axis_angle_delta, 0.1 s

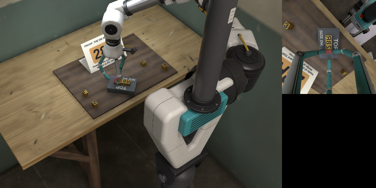R 551 -118 861, 0 0 -100, -27 96 0, 36, tips 0 -24 200, 21 12 200, -21 13 200. Base. Camera -389 467 2010, 52 -41 -75, -59 -81 3

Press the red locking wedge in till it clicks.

position: 0.2 0.1 -1.2; rotation: 0.19 -0.98 -0.10 0.1; thumb: 0.0 0.0 0.0; index: 0.0 0.0 0.0; middle: 0.0 0.0 0.0
